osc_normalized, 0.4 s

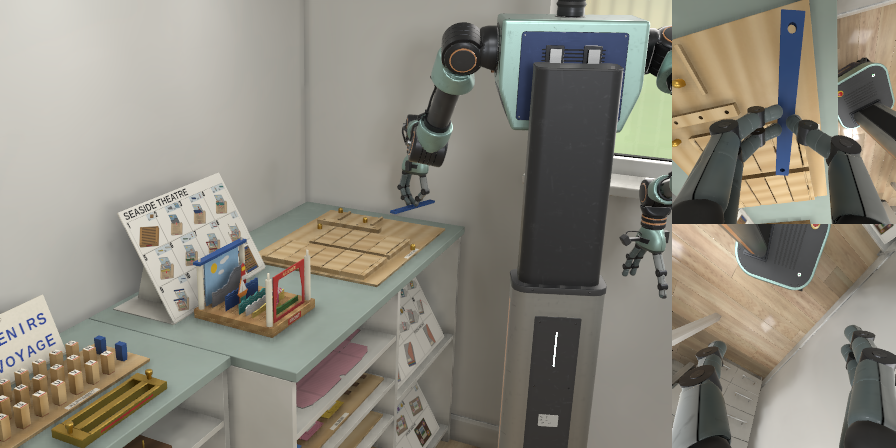R 95 -255 70, 0 0 -100, 94 34 0, 126, tips 0 -75 146, 12 74 147, -12 74 147. L 531 349 126, -3 3 -100, -60 -80 -1, 4, tips 0 11 144, 12 -10 145, -12 -10 145. Base. Camera -1930 314 882, 94 11 -32, 11 -99 0

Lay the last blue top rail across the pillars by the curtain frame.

[0.000, 0.002, 0.000, 0.000, 0.000, 0.000, -1.00, 0.000, 0.000, 0.000, 0.000, 0.000, 0.000, 0.000, 0.000, 0.000, -0.005, 0.211, 0.279, 0.008, 0.038, -0.229, 1.00, 0.000, 0.000, 0.000, 0.000, 0.000, 0.000, 0.000, 0.000, 0.000, 0.000, 0.000, 0.000]
